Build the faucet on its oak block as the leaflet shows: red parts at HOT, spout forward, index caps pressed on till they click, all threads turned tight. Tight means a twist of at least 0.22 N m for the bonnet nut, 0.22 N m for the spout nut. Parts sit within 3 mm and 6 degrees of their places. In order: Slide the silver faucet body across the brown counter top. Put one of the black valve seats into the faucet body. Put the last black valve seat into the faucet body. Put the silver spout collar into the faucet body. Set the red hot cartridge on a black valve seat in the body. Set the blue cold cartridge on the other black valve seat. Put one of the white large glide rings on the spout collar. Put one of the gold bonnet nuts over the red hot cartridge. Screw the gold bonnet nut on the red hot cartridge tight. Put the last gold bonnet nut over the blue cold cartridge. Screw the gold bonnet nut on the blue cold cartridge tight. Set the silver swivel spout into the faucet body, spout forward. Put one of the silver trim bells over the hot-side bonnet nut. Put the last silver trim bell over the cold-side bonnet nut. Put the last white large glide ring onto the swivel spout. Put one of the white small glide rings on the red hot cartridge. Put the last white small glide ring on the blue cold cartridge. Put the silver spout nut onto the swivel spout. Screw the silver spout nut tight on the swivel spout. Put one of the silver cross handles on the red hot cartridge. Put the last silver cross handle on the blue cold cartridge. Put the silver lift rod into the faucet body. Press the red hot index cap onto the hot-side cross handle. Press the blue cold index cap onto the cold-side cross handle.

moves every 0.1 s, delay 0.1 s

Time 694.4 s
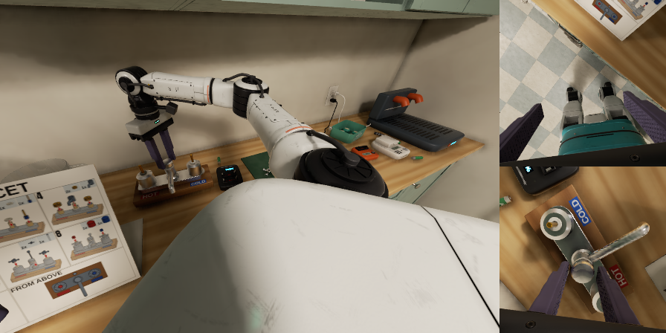C539 R427599367500600500470500405045e501539357 L443551240500600500532500595128e423500169 E429539

hold
R500500500500500500490
R500500500500500500490
R500500500500500500490
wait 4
R500500500500523500500
R500500500500546500500
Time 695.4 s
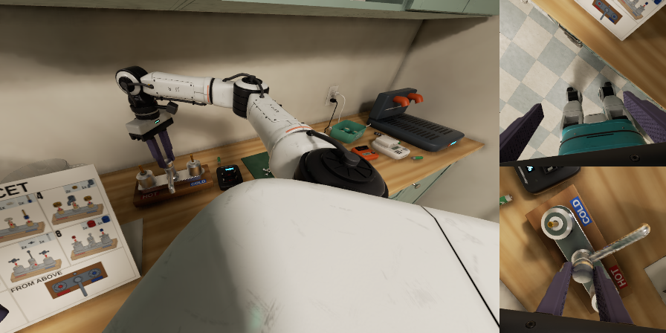C539 R427599367500600500466500406035e501540357 L443551240500600500532500595128e423500169 E429539

R500500500500554500500
R500500500500554500500e500497500
R500500500500554500500
R500500500500555500500
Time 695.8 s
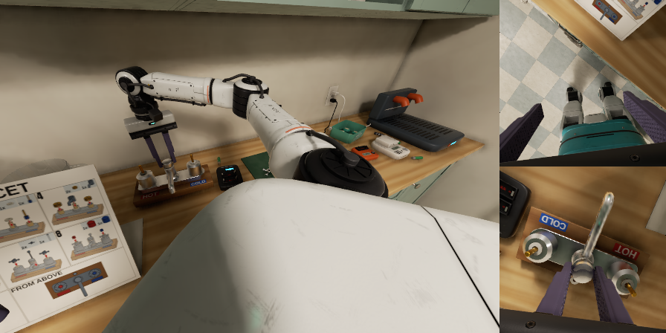C539 R427600367500600500408500460035e501540357 L443551240500600500532500595128e423500169 E429539

R500500500501555500500
R500500500501554500500
R500500500500554500500
R500500500500554501500
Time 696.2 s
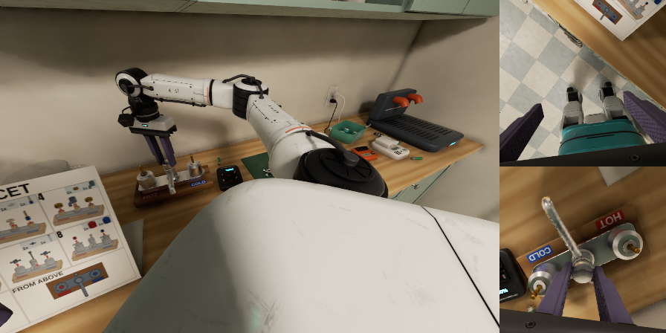C539 R427600367501600501405500531035e501540357 L443552240500600500532500595128e423500169 E429539

R500500500500554501500e502496500
R500500500501555501500
R500500500501555501500
R500500500501554501500
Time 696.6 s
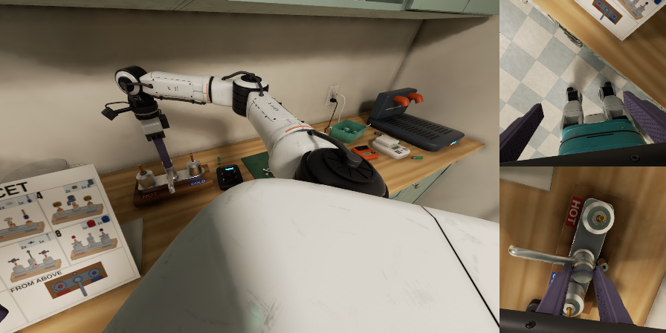C539 R427599367501600500459500591035e501538357 L443550240500600500532500595128e423500169 E429539

R500500500501554500500
R500500500501554500500
R500500500501555500500
R500500500501555500500
